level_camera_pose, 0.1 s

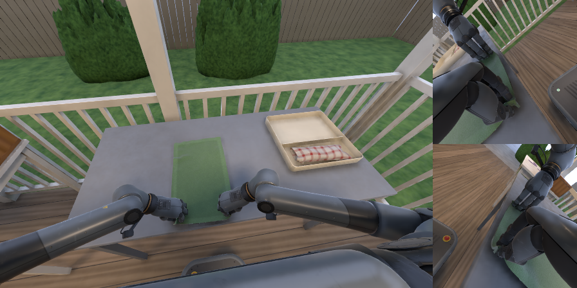R 44 641 192, -6 100 -1, -99 -6 -12, 0, tips 15 36 124, 24 49 125, 6 51 125, -13 47 121. L -151 659 175, 7 100 0, -99 7 -10, 8, tips 16 -31 124, 24 -56 125, 6 -55 124, -13 -55 121. Base. Head -8 50. Camera 1477, 0 77 64, 100 0 0
R511660298494600499401494488000t500500500i500500500m500500500r500500500 L462665294507600500401507490008t500500500i500500500m500500500r500500500 B500500500 E500500

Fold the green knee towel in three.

Rt508542476i498475487m500485492r499501500 L463665294507600500401507490000t501494500i499505500m500505500r500505500
